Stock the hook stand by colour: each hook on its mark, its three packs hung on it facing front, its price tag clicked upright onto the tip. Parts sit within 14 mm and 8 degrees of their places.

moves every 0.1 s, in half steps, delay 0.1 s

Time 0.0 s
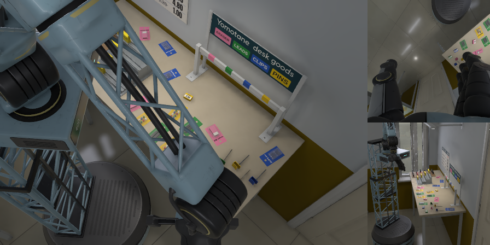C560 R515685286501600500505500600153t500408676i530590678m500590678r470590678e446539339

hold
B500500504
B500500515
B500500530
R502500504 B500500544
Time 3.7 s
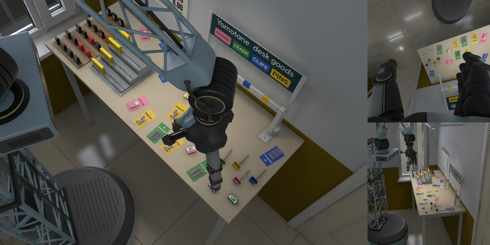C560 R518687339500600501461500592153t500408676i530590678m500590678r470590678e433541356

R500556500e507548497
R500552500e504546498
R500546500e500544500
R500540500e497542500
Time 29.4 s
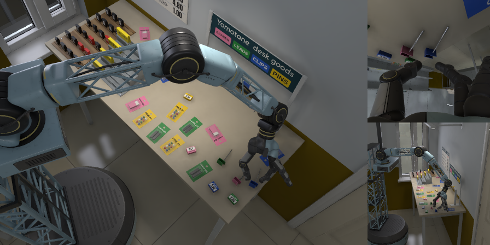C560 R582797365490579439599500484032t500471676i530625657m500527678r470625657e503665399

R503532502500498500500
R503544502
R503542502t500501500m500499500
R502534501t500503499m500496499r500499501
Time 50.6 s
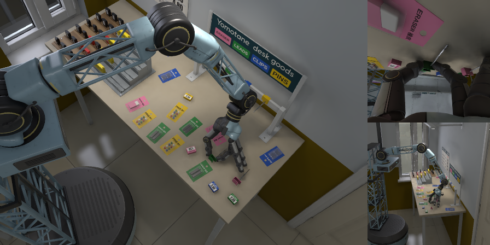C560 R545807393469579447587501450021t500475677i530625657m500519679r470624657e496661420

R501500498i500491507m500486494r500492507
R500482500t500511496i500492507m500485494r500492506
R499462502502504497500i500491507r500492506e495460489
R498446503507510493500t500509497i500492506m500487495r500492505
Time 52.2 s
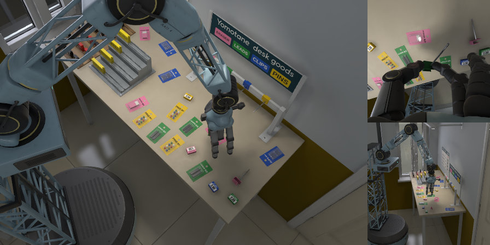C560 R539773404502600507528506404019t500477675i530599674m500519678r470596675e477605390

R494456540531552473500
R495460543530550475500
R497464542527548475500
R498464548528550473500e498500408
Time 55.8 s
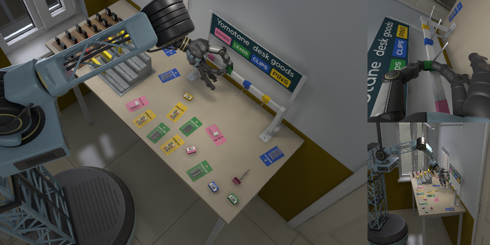C560 R552759471589534469460591485018t500476675i530602673m500517678r470602673e494649415

R500524500t500503499i500499501m500497499r500499501
R500516500i500500501m500497499
Rr500500501
Rt500505499i500499500m500497499r500499500
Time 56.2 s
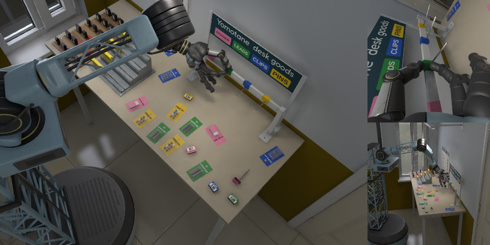C560 R552764470589534469460591485012t500478675i530602673m500512676r470602673e495653416

Rt500506499i500498501m500496499r500498501
Rt500505499r500499500
Rt500502500i500501500m500499500r500501500
Rt500499500m500501500r500502499
hold
Rt500499500m500502500
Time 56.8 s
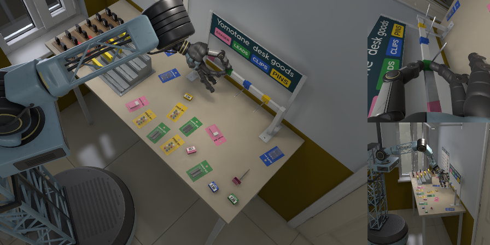C560 R551764470589534469460591485012t500477676i530601674m500512676r470602673e495653416

Rt500499499m500502500
Rt500497499m500504500
Rt500496499m500505500
Rm500503500
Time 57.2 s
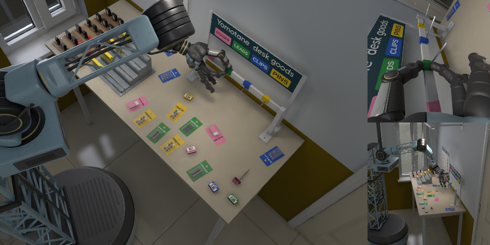C560 R552764471589534469460591485017t500475675i530602673m500515676r470602673e495653416

Rt500498500i500503498m500502500r500503499
R497498500t500498500i500513492m500506501r500512492
R488492504t500496501i500515490m500510502r500516489
R475486507t500497501i500515489
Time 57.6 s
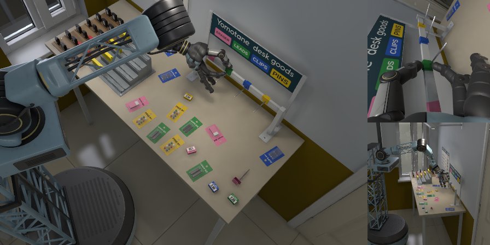C560 R551764471589534469460590485025t500472675i530609670m500520677r470608669e495653416

R469484510t500499501i500511491m500506501r500512491
R472486509i500509493r500508494
R484490506
Rm500501500r500502498
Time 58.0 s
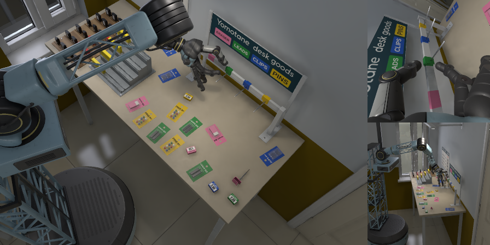C560 R546761473589534470460590485034t500470676i530623658m500527678r470623658e494650417

Ri500501499
Rr500502498
R497500498
R481494492
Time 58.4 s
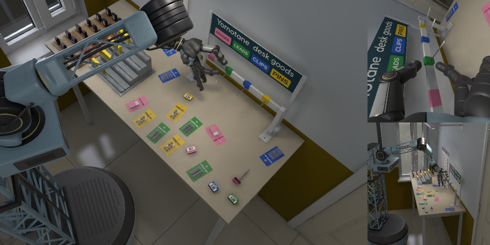C560 R545761473589534469460590485034t500470676i530624657m500528678r470622659e493650418

R464486482499498502500
R448484466497494505500t500501500m500499500
R447488451493486510500r500503497
R461500437489474516500
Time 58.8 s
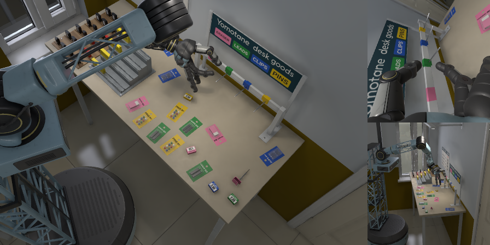C560 R537759468589536472459589482034t500470676i530625657m500527678r470623659e493646416

R481510426484464523500
R496520412478456528500
R501524403476450532500
R506528397472448534500
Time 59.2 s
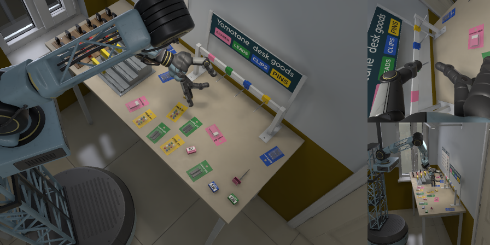C560 R534762453587548490453578460033t500471676i530625657m500527678r470622659e493634401

R511530393472448534500
R517532392470448533500
R522532391470448533500
R527532395470448533500
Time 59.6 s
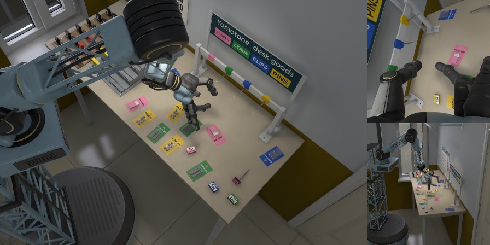C560 R536767435577563506456560433033t500471676i530625657m500527678r470622659e490620378

R531534400470448533500
R535534405469446530500
R538532410469446530500
R537530416469448530500
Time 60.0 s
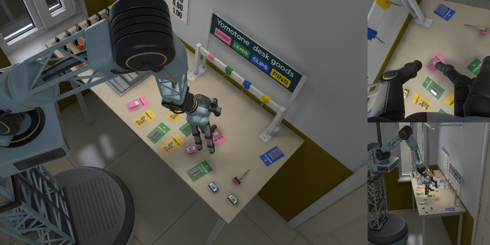C560 R542776413555582516480532408033t500471676i530625657m500527678r470622659e484612364

R536528423469448530500
R536528430471448531500
R537528433470450533500
R536526437468450532500
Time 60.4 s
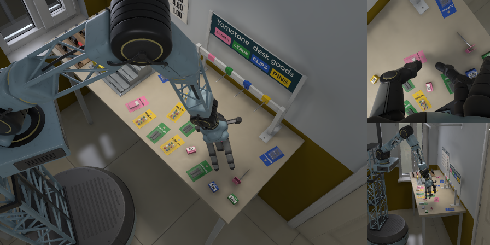C560 R548781399534593515507514401033t500471676i530625657m500527678r470622659e483611367

R536524445467450530500e526542579
R534526448466452532500
R534526448466454535500
R532526454466454535500
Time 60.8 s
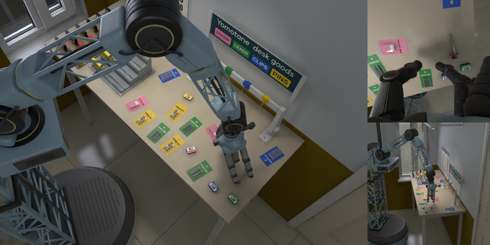C560 R555787385506600500544497410033t500471676i530625657m500527678r470622659e488618380

R532526457466456535500
R532528461465458536500
R531528463464460538500
R527526468466462535500
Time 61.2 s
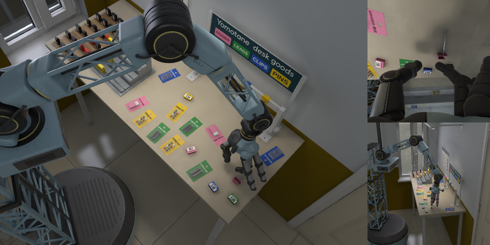C560 R561792375484596476571494430033t500471676i530625657m500527678r470622659e496635391

R522524472469466530500
R516520477473474525500
R513518485476480520500
R510514490483484515500
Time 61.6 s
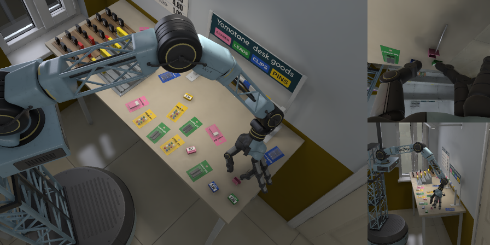C560 R565796369473584454585498447033t500471676i530625657m500527678r470622659e501654399

R507510493488488511500
R503504495492494504500
R501502498
hold
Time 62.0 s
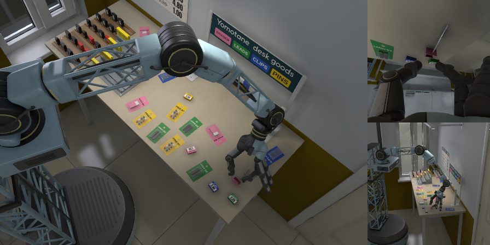C560 R566797367471579446589500453033t500471676i530625657m500527678r470622659e502663403

hold
hold
R504516505500496500500
R507532507500494500500
R507542507500494500500
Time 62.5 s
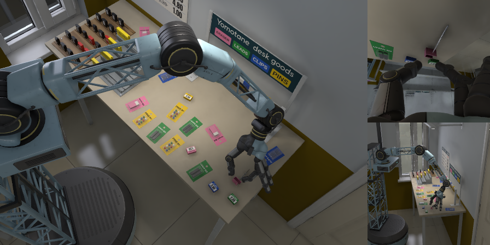C560 R566797367472579445589500454033t500471676i530625657m500527678r470622659e502664403

R505540503500496500500t500501500m500499500r500503498
R502532501t500503499i500499501m500496499r500502498
R502524501t500501500i500499500m500499500r500502498
R500514500t500503499i500499501m500496499r500500499
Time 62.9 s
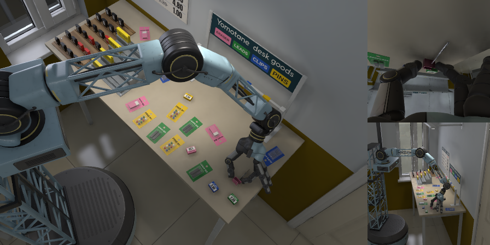C560 R568806369473579444590500457031t500472676i530625657m500526678r470623658e503671404

Rt500500501i500501499m500501501r500501499
R500506500i500501499
hold
Rt500500501m500498500
R497506500t500504500m500495500
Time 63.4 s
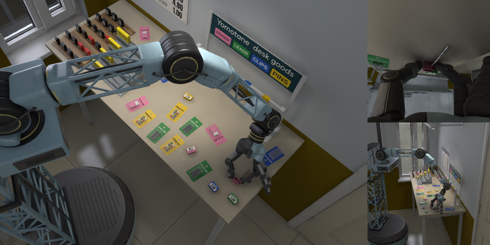C560 R568807369473578444590501457029t500473676i530624657m500525678r470625657e503672404

R497504500t500505500m500494500
R497504500m500495500
Rt500505500m500494500
Rt500501500m500498499
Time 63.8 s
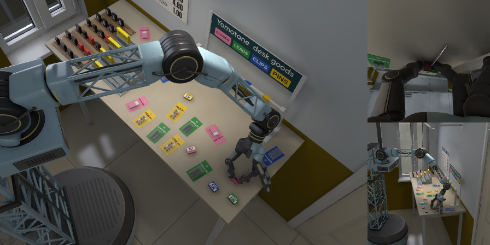C560 R567807369473579444590501457023t500475676i530624657m500521678r470625657e503672404

Rt500504498i500498502m500493497r500498502
Rt500508497i500494505m500488495r500493506
Rt500510496i500493506m500485494
R500500500t500510497i500492506m500486495r500492506
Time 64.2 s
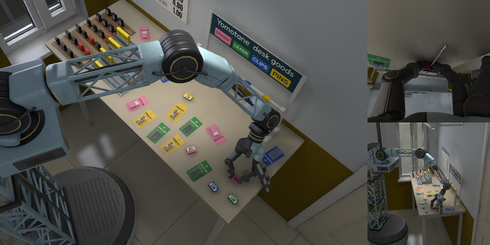C560 R567807369473579444590501457020t500476675i530621659m500519678r470621660e503672404

R500484500501500498500i500492506r500492506e500480493
R497460500502500497500i500492506r500492506
R490436508507504493500i500492505m500485494r500492505
R481424516514508488500t500505499i500492505m500489496r500492505
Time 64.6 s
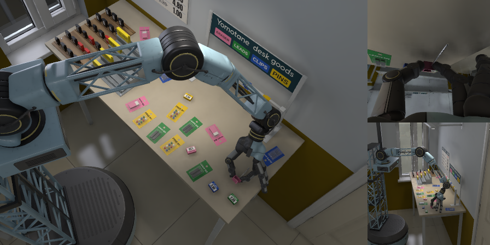C560 R567802369474580445590500457019t500478675i530613666m500519678r470612667e503668403

R475422522521512483500i500492505m500487495r500492505e470376491
R472424522525514481500t500507498i500492505m500486495r500492505
R470424525528516478500t500508497i500492505m500485494r500492505
R468424529529520476500t500509497i500491504m500484494r500493504
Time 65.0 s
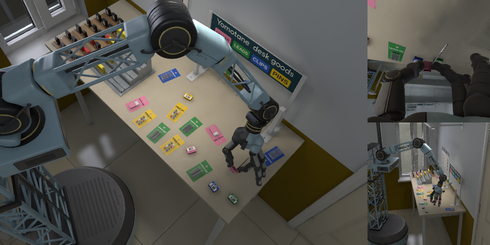C560 R563789373480588457587496451019t500477676i530605671m500519678r470604672e497644402

R467422530529522476500i500492504
R467422533532526476500
R467420538534530475500
R465418539537536475500
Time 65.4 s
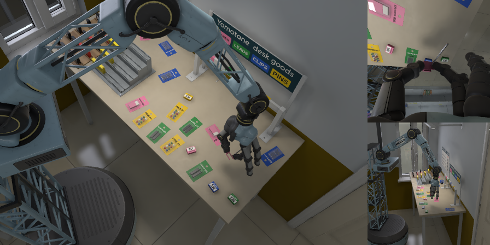C560 R556771381494598481575492435018t500477675i530595676m500519678r470598676e486619394

R464418548540540474500
R463422553540544474500
R465428554539546476500
R468434556539548479500
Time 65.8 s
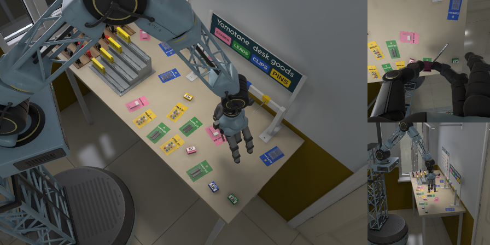C560 R549755391511599506553500415018t500478675i530595676m500519678r470597676e471598381

R471440560538550480500
R472448561537550482500
R474456562534548482500
R475462563533548484500
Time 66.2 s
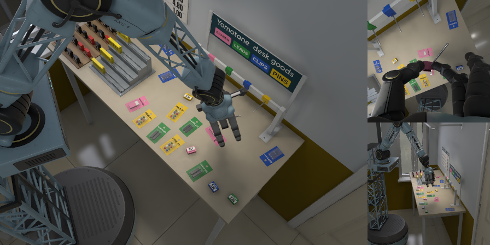C560 R544744402528594522526515404018t500478675i530595676m500519678r470597676e459586370

R478466567532548486500
R480468574530550485500e499506428
R480474581530552482500e516518445
R480480591530554482500e533528470
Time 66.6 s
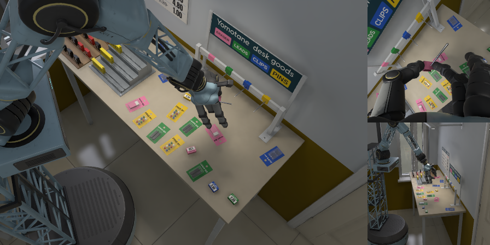C560 R539736417549583527491536407018t500478675i530595676m500519678r470597676e454583358

R483490595528552481500e550538501
R484498596525552481500
R486508597524548480500
R488514594519546479500
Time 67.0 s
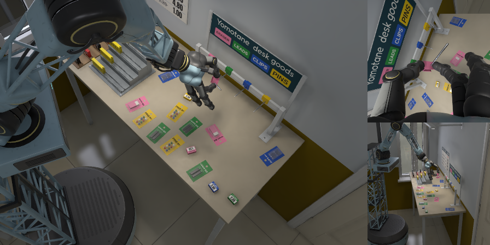C560 R535734436567571519464554424018t500478675i530595676m500519678r470597676e462589358

R490522591516542477500
R490526591514540476500
R493530590515538474500
R494536589515536474500
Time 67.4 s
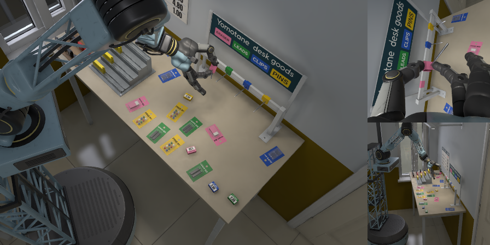C560 R533738453581559504454568443018t500478675i530595676m500519678r470597676e477603376

R495542587515536471500
R495548587514534469500
R496550590516532467500
R497552585515530464500
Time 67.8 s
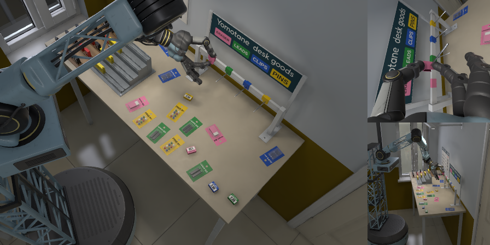C560 R533744468589545491456580460018t500478675i530595676m500519679r470597676e488624402

R497548574513526468500
R498542559512520472500
R500530542509514480500e487566571
R501522527507508486500e484540555
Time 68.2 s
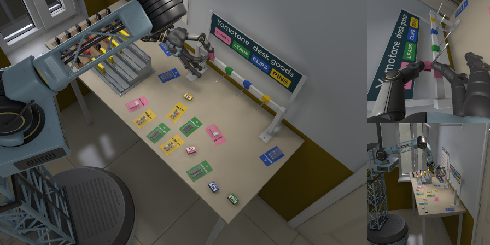C560 R532754484594525476469592477018t500478675i530595676m500519679r470597676e489647425

R500512514t500506498m500486494r500499500e488518531
R498504506t500503499m500490496
Ri500503499m500492497r500501499
Rt500503500i500505498r500503498
